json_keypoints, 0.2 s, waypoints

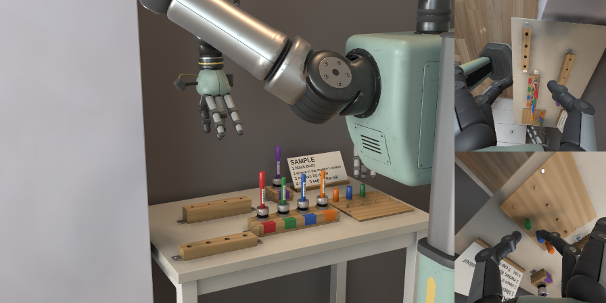R 559 -232 87, -7 3 -100, -82 57 8, 29, tips 0 -24 145, 23 103 129, 0 22 147, -23 103 129. L 449 299 300, -5 1 -100, 100 0 -5, 59, tips 0 39 144, 23 -103 129, 0 -38 147, -23 -102 129. Base. Camera -890 857 647, 88 -39 -27, -41 -91 -2
{"right": {"points": [568.0, -236.3, 206.3, 579.3, -246.2, 84.8, 539.3, -218.2, 88.7], "thumb": [0.0, -24.2, 144.9], "index": [23.0, 102.6, 129.2], "middle": [0.0, 22.4, 146.8], "ring": [-23.0, 102.5, 129.1]}, "left": {"points": [454.5, 297.9, 419.6, 488.4, 299.2, 297.9, 409.6, 298.9, 301.5], "thumb": [0.0, 39.1, 144.5], "index": [23.0, -102.7, 128.8], "middle": [0.0, -37.5, 146.6], "ring": [-23.0, -102.5, 129.2]}, "base": [0.0, 0.0, 0.000]}

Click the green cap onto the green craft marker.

{"right": {"points": [568.2, -236.5, 203.0, 579.4, -246.3, 81.4, 539.6, -218.5, 85.3], "thumb": [0.0, -24.7, 144.3], "index": [23.0, 102.3, 129.2], "middle": [0.0, 22.6, 146.9], "ring": [-23.0, 102.8, 129.2]}, "left": {"points": [454.6, 298.0, 419.5, 488.9, 299.2, 297.8, 409.2, 298.9, 301.5], "thumb": [0.0, 39.5, 144.5], "index": [23.0, -102.7, 128.7], "middle": [0.0, -38.4, 146.6], "ring": [-23.0, -101.5, 129.7]}}
